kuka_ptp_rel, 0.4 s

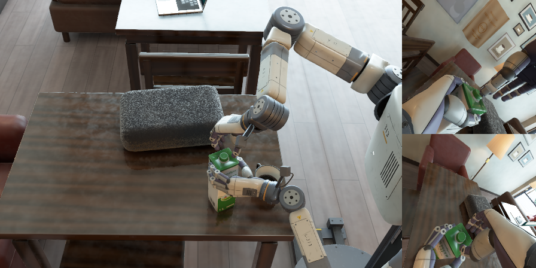R joints 108 29 -100 112 71 -100 115, 526 -111 263, -1 0 -100, 82 -58 0, 38, tips 15 20 124, 21 73 125, 4 73 125, -12 75 122, -27 76 109. L joints 30 18 -64 113 -31 -50 149, 525 -111 204, 43 -90 -9, -90 -43 0, 64, tips 16 -13 126, 21 -91 126, 4 -93 125, -12 -95 122, -28 -95 107. Torso joints 654. Camera 625 701 1209, -2 -68 -74, -100 1 2

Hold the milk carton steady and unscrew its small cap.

R: PTP_REL {A1 -0.06, A2 0.09, A3 -0.04, A4 0.06, A5 -0.08, A6 0.06, A7 0.00}
R: GRIP(38.5)
L: GRIP(54.6)
L: SET_thumb({thumb_x 0.0, thumb_y 7.4, thumb_z 0.3})
L: SET_index({index_x 0.0, index_y -5.4, index_z -0.3})
L: SET_middle({middle_x 0.0, middle_y 2.5, middle_z 0.1})
L: SET_ring({ring_x 0.0, ring_y 7.6, ring_z 0.0})
L: SET_little({little_x -0.4, little_y 6.3, little_z 3.1})
